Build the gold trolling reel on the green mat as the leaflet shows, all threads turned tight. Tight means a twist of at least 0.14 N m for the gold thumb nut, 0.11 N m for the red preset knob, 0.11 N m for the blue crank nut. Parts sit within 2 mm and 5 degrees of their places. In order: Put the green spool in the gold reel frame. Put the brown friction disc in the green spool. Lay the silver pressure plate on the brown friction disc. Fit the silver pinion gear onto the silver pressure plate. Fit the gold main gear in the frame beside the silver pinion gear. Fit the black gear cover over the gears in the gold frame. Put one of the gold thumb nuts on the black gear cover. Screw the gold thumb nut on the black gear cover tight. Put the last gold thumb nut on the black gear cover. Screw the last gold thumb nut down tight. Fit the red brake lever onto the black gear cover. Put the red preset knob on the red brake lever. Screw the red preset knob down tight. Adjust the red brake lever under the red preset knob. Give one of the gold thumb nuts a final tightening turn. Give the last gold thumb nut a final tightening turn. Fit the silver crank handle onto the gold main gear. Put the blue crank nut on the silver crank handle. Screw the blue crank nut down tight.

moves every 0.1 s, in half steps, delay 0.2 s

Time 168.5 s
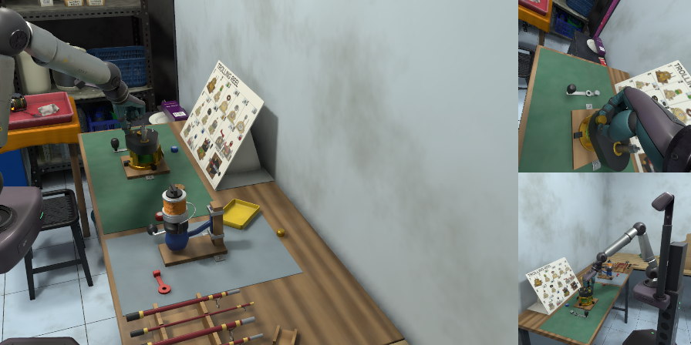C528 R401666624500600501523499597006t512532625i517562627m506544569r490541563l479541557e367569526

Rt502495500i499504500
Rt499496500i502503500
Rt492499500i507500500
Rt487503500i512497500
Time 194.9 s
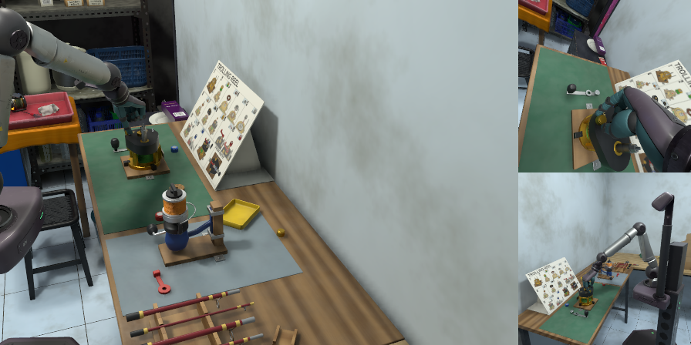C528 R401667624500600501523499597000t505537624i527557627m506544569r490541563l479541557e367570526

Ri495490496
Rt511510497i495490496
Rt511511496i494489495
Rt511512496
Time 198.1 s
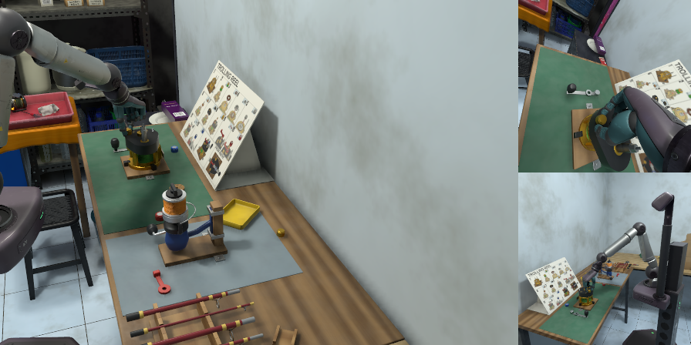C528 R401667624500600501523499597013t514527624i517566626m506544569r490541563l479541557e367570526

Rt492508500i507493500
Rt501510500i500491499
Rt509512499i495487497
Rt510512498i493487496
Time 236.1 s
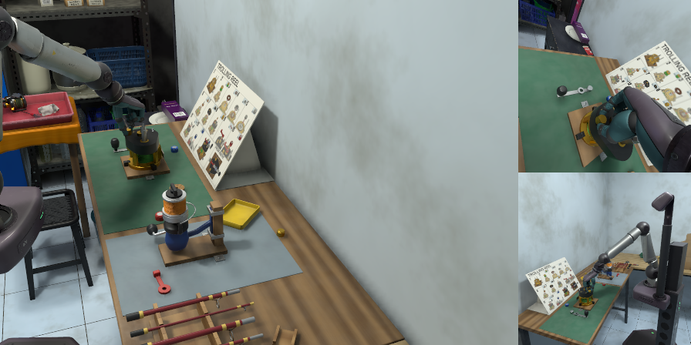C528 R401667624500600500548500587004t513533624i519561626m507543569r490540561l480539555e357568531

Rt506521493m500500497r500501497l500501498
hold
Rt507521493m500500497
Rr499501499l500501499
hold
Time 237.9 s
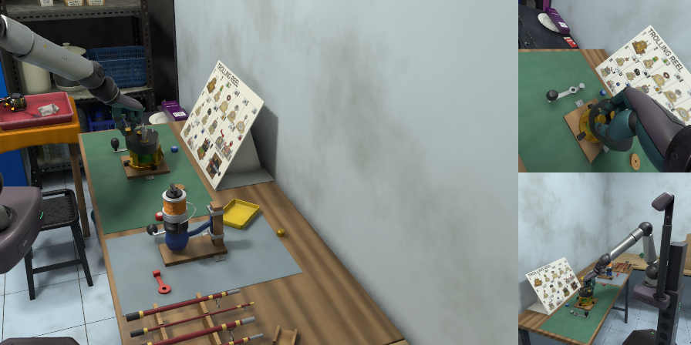C528 R401667624500600500566500575006t517532624i517561626m507545563r490543556l478542551e350568535

hold
R498498499500508500500
R498498499500516500500
R498498499500520500500
R498498499500522500500
R499498497500522500500
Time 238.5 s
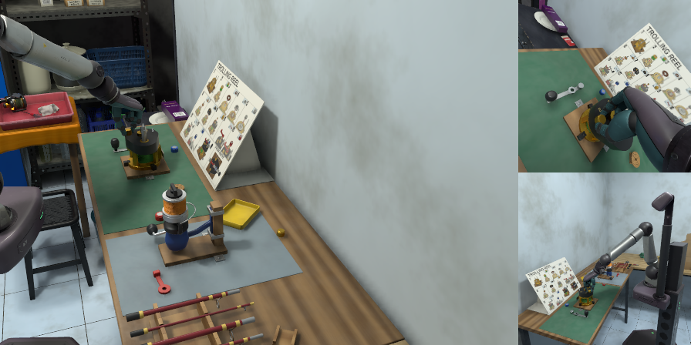C528 R401667624500600500570500572006t517532624i517561626m507545563r490543556l478542551e349568536

R499498497500522500500
R501498498501516498500
hold
hold
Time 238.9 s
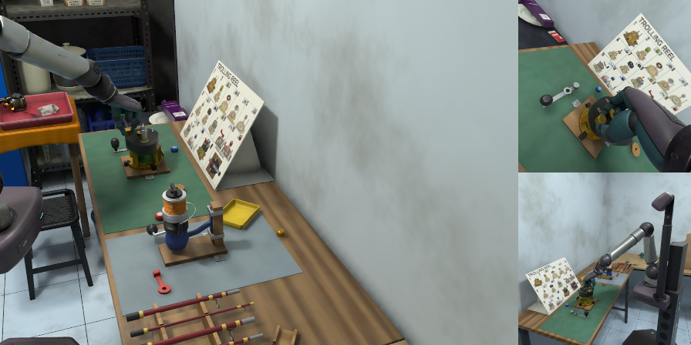C528 R401667624500600500578500562006t515532624i518561626m507545563r490543556l478542551e346568538

hold
hold
R499498497500508500500
R499498497500514500500
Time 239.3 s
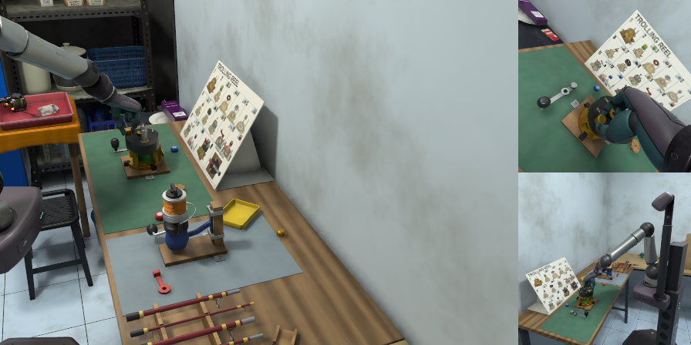C528 R401667624501600500580500560006t516532624i518560626m507545563r490543556l478542551e346568538

R499498497500520500500
R499498497500522500500
R499498497500522500500
R499496497500520500500
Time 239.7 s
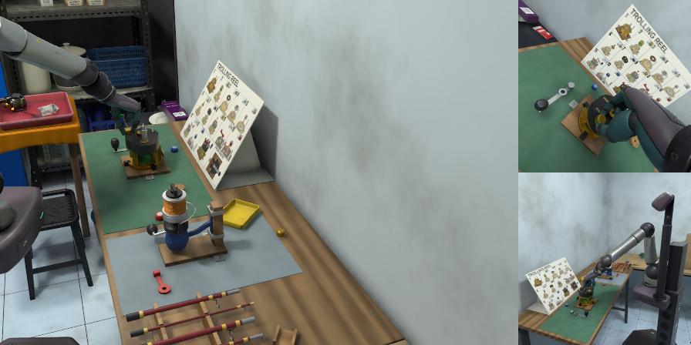C528 R401667624500600500586500552006t516532624i518561626m507545563r490543556l478542551e344569540

R499496497502514501500e486504512
hold
hold
hold
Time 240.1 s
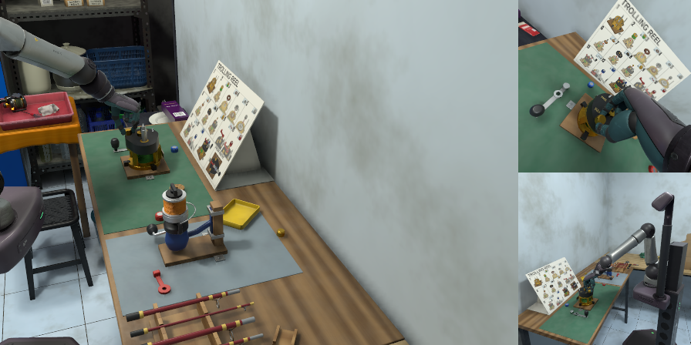C528 R401667624500600500590500544006t516532624i518561626m507545563r490543556l478542551e342569541

hold
Rt504511497i500489497
Rt499500500i500499500
Rt500498500i500502500
Rt500496500i500504500
Rt501492499i500508499m500499503r500499502l500499501
Ri499507499m500499506r500498506l501497503
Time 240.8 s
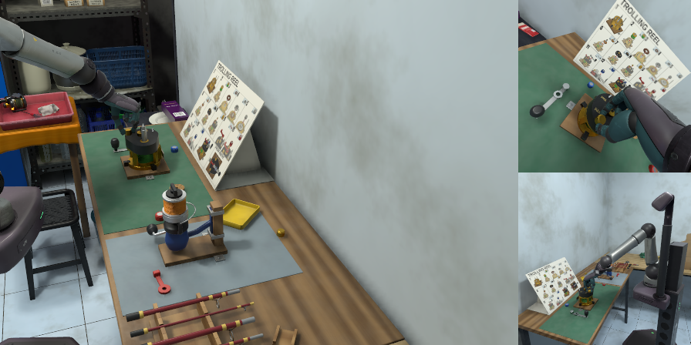C528 R401667624500600500590500544009t515530625i517563626m507545563r490543556l478542551e342569541

Rt500496500r500499505l500498505
Ri498501500m500500506r500499503
Rm500500505r500500502l500500502
Rt499501500m500499505r500500502l500500502
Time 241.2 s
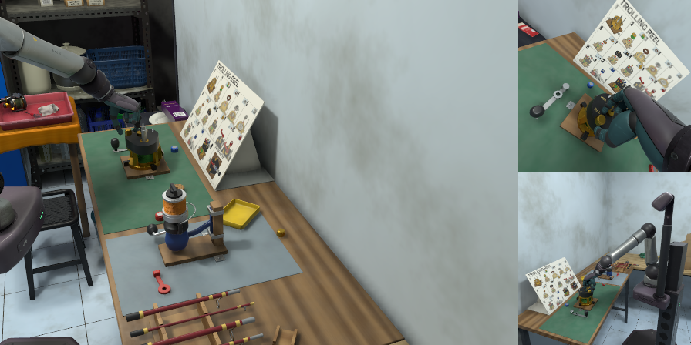C528 R401667624500600500590500544019t516523624i516570625m507544568r490541561l479539555e342569541

Rm499500502r500500502
Rm499500502r500500502
Rr500500502l501500502
Rm500500501r500500502
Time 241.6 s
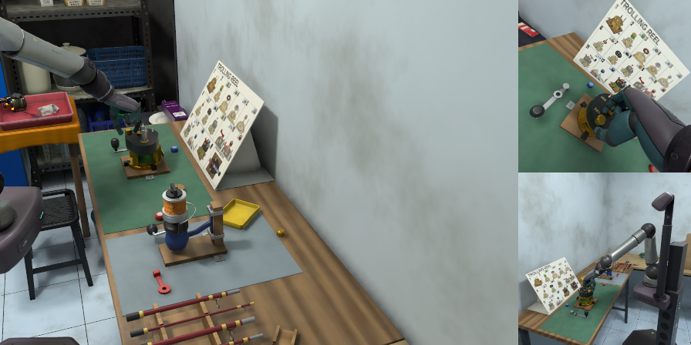C528 R401667624500600500590500544018t515524624i515570625m506544574r490541564l478539558e342569541

Rr500500502
Rl500500501
R501500498
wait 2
R498500499500480500500
R498500499500460500500
R499500497500446500500
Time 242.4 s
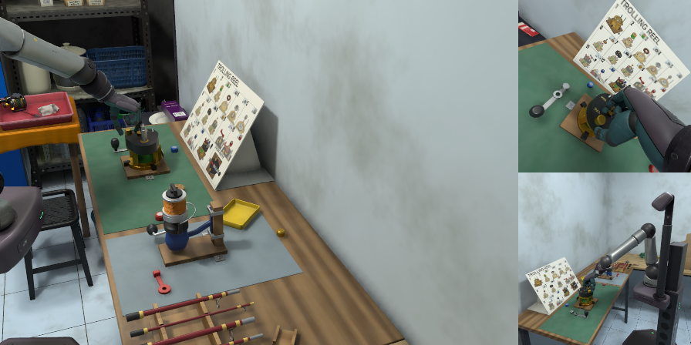C528 R401667624500600500589500546018t515524624i515570625m506544574r490541566l479539559e342569541

R499498497500444500500
R499498497500442500500
R498500499500442500500i500499500
R501500498500442500500
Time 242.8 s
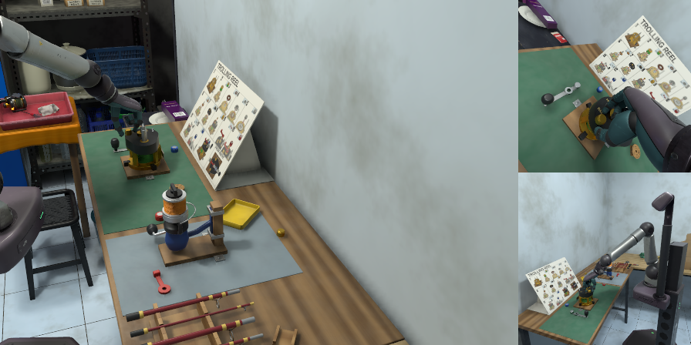C528 R401667624500600500568500573018t515524624i515570625m506544574r490541566l479539559e349568536

R501500498500442500500
R499500497500442500500
R498498499500444500500
R498498499500462500500
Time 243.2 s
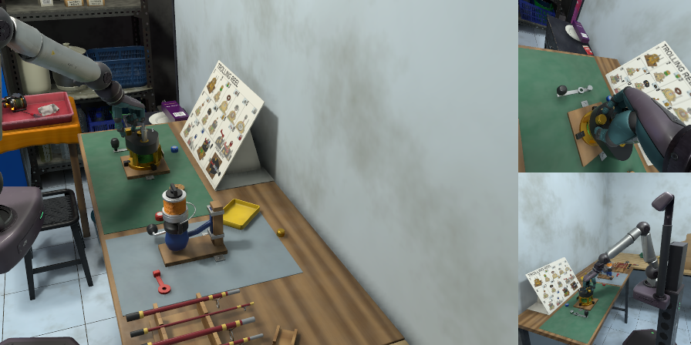C528 R401667624500600500539500592017t515524624i515569625m506544574r490541566l479539559e360568530

R498498499500480500500
hold
hold
hold
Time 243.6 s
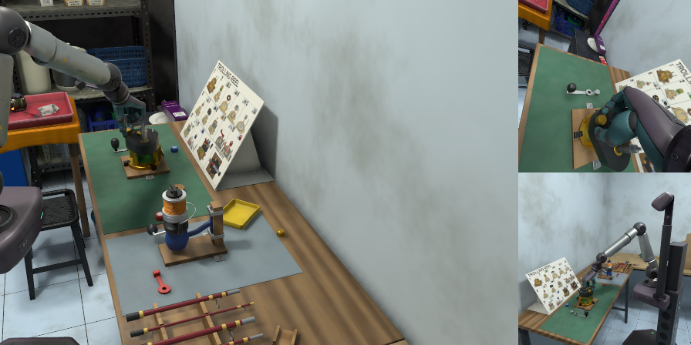C528 R401667624500600500523500597017t515524624i515569625m506544574r490541566l479539559e366569528

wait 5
R499498496502500501500t500505500i500495500
hold
Rt500505500i500495500
Rt500504500i500495500
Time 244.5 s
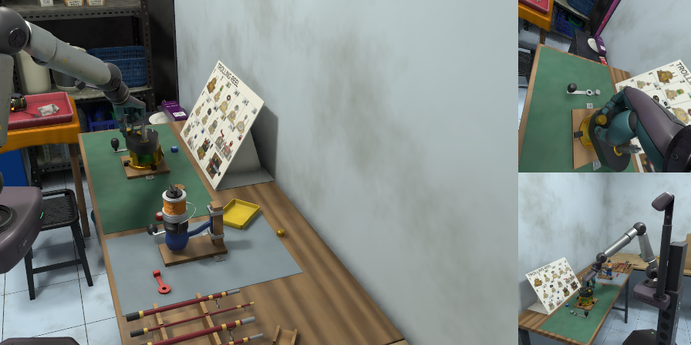C528 R401667624500600500522500597013t515527624i515566626m506544574r490541566l479539559e366569527

Rt500504500i500495500
R499498497500504500500t500504500i500496500
R499500497500516500500t500502500i500499499
R499500497500530500500t500507498i501490497m500500499
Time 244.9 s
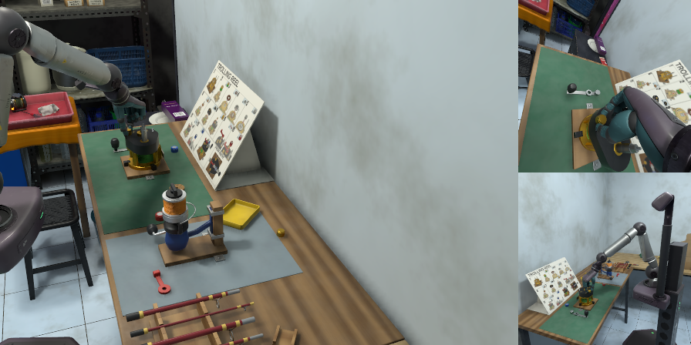C528 R401667624500600500523500597007t515531625i515563626m506544574r490541566l479539559e366569527

R497500497500540500500t501515495i503482494m500500497r500500497l501500497
R497498497500542500500t502521492i504477491
R499498497500530500500m500500497
Rt505520493m500500497r500500497l501500498
